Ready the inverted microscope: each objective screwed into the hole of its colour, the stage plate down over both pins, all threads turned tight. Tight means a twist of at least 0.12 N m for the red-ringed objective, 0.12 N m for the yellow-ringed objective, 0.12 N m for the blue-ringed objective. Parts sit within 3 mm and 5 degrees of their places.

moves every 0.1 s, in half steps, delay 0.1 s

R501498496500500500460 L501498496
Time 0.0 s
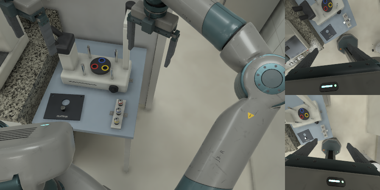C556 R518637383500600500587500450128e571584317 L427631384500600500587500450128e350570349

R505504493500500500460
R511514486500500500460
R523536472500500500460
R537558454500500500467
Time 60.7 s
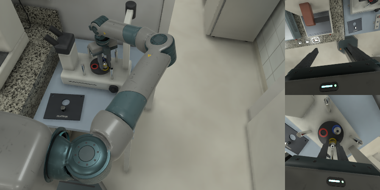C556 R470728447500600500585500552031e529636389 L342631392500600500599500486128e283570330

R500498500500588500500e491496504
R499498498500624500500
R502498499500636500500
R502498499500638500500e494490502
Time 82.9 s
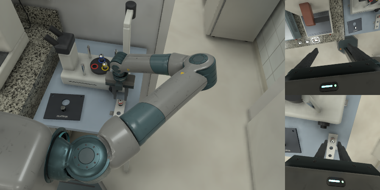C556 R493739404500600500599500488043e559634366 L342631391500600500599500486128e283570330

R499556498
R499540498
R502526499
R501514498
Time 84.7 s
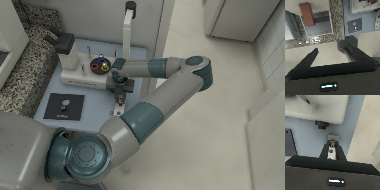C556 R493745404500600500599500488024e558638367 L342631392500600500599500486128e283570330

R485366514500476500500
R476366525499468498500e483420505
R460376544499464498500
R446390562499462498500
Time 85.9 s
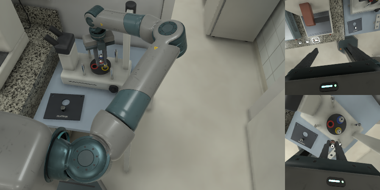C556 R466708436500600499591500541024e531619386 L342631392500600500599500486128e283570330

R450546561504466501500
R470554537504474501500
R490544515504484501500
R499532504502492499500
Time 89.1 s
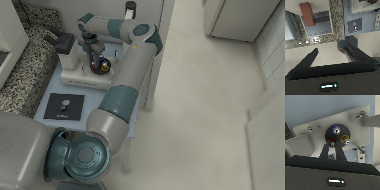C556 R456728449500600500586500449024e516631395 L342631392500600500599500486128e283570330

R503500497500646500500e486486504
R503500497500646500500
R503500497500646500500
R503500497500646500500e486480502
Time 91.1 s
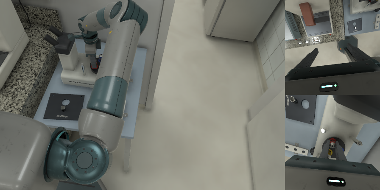C556 R456728449500600500503500600024e500610395 L342631392500600500599500486128e283570330

R501490498500558500500
hold
hold
hold
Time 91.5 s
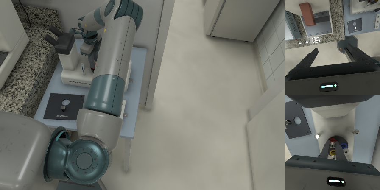C556 R456728449500600500536500593024e496607394 L342631392500600500599500486128e283570330

hold
R501492496500452500510e538536504
R501494496500406500507e576574507
R503500497500368500500e593600506
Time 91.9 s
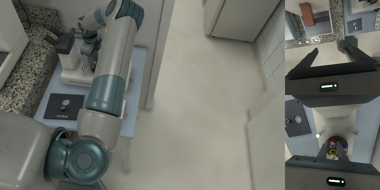C556 R456727448500600500527500596034e497607394 L342631392500600500599500486128e283570330

R507504502500356500500
R505504503502352499500
R501500502502352499500
R499498498502352499500
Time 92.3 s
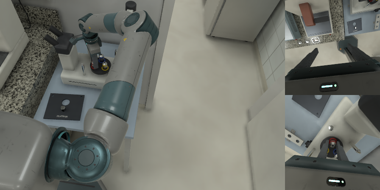C556 R457728449500600500450500586031e510620395 L342631392500600500599500486128e283570330

R501498496500352500500
R501500498500352500500
R503500497500352500500
R502498499501352502500
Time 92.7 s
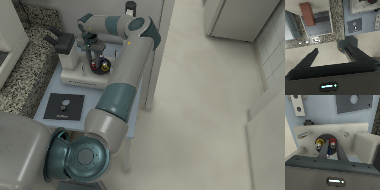C556 R456728449500600500402500521031e513625395 L342631391500600500599500486128e283570330

R501498498500350500500
R501498498500350500500e506522500
R501498498500352500500
R501498498500352500500
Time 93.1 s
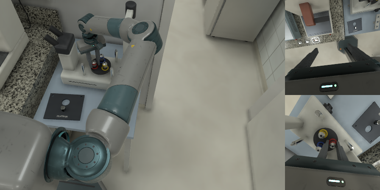C556 R456728449500600500413500450031e515629395 L342631392500600500599500486128e283570330

R501498498500352500500
R501500498500352500500e501518502
R501498498500352500500
R501498498500352500500
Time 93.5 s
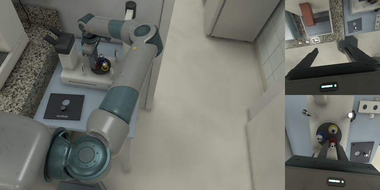C556 R456728449500600500488500401031e516632395 L342631392500600500599500486128e283570330

R501498498500350500500
R501498498500350500500
R501498498500350500500e502512499
R501498498500352500500
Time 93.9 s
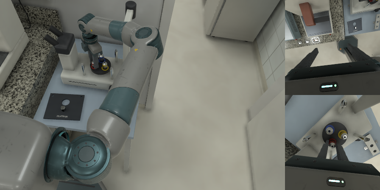C556 R456728449500600500566500425031e517634395 L342631392500600500599500486128e283570330

R501498498500352500500
R501498498500352500500
R501498498500366500469
R501498498500444500500
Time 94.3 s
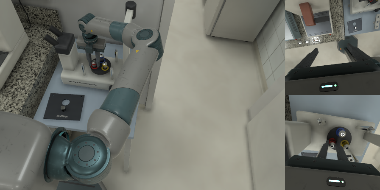C556 R456728449500600500600500497031e518636394 L342631392500600500599500486128e283570330

R503500497500534500500e496496501
R503500497500606500500
R503500497500636500500
R503500497500646500500
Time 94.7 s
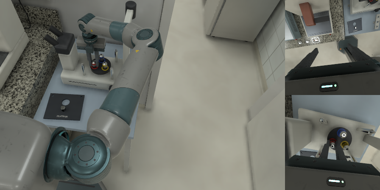C556 R456728449500600500599500485024e518636394 L342631392500600500599500486128e283570330

R503500497500650500500
R503500497500650500500e490486503
R503500497500652500500
R503500497500650500500
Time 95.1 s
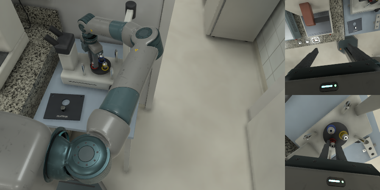C556 R456728449500600500556500417024e518635394 L342631392500600500599500486128e283570330

R503500497500650500500
R503500497500650500500
R503500497500652500500e486484504
R503500497500652500500
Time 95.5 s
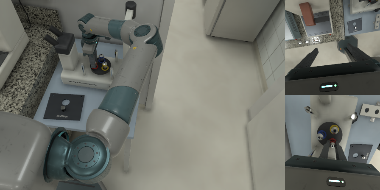C556 R456728449500600500476500403024e517632395 L342631392500600500599500486128e283570330

R503500497500650500500
R503500497500650500500
R503500497500650500500
R503500497500650500500e488484501
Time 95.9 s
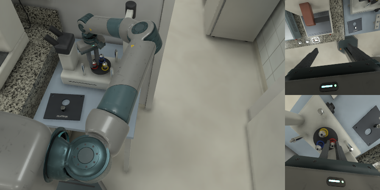C556 R456728449500600500417500444024e515629395 L342631392500600500599500486128e283570330

R503500497501650502500
R503500497501650502500
R503500497500650500500
R503500497500650500500e480478503
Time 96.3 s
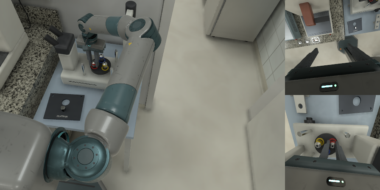C556 R456728449500600500406500533024e514626395 L342631392500600500599500486128e283570330

R503500497500650500500
R503500497500648500500
R503500497500648500500
R503500497500648500500
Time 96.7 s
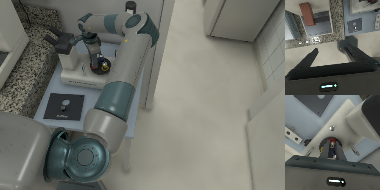C556 R456728449500600500461500592024e511622395 L342631392500600500599500486128e283570330

R503500497500634500510
R503500497500558500507
R501498498500468500500
R499496498500396500500e509520502
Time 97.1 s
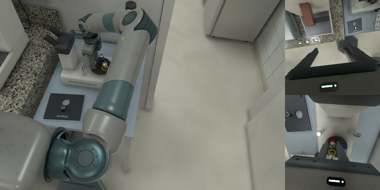C556 R457728449500600500520500598031e509619395 L342631392500600500599500486128e283570330

R501498498500362500500
R501498498500354500500
R501498498501352502500
R501498498501352502500
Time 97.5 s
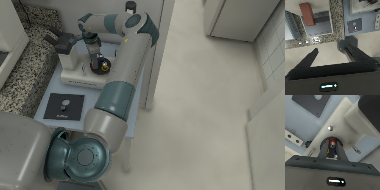C556 R456728449500600500450500587031e511622395 L342631392500600500599500486128e283570330

R501498498501350502500
R502498499502350499500e508522500
R501500498502352499500
R501498498502352499500
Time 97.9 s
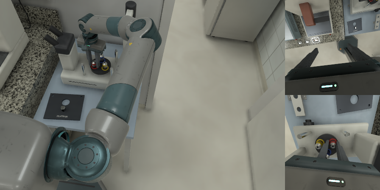C556 R456728449500600500405500531031e514626395 L342631392500600500599500486128e283570330

R501498498500352500500
R501498498500352500500
R501500498500352500500e504520501
R501498498500352500500
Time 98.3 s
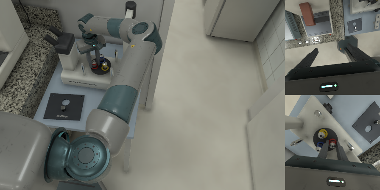C556 R456728449500600500419500442031e515630395 L342631392500600500599500486128e283570330

R501498498500350500500
R501498498500350500500
R501498498500352500500
R504498499500352500500e501518502
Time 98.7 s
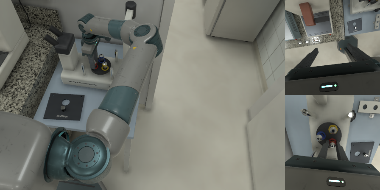C556 R456728449500600500488500401031e516632395 L342631392500600500599500486128e283570330

R501498498500352500500
R501500498500352500500
R501500498500352500500
R501498498500352500500e497512503
